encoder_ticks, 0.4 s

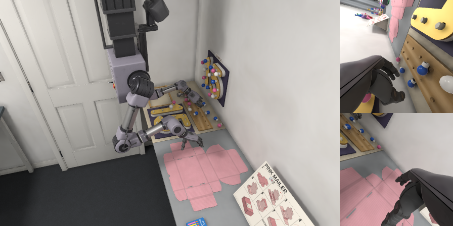R joints -33 8 138 0 -68 0, 295 -303 964, 1 -12 -99, 100 8 0, 96, tips 15 -12 123, 26 105 124, 5 106 125, -16 106 122, -40 102 103. L joints 8 -4 94 34 -62 -106, 562 154 906, 68 7 -73, -9 100 1, 40, tips 15 -19 124, 23 -75 126, 5 -74 125, -11 -40 66, -27 -38 59. Torso joints 583. Base. Camera -141 -1256 2082, 23 74 -63, 95 -32 -2
1675,2137,3619,2049,1273,2047,96,15,-12,123,26,105,124,5,106,125,-16,106,122,-40,102,103,2133,2000,3112,2438,1344,837,40,15,-19,124,23,-75,126,5,-74,125,-11,-40,66,-27,-38,59,583,0,0,2048

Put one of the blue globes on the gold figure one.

1674,2139,3620,2050,1273,2048,96,15,-12,123,26,105,124,5,106,125,-16,106,122,-40,102,103,2250,2007,2869,2517,1406,714,40,15,-19,124,23,-75,126,5,-74,125,-11,-40,66,-27,-38,60,583,0,0,2048
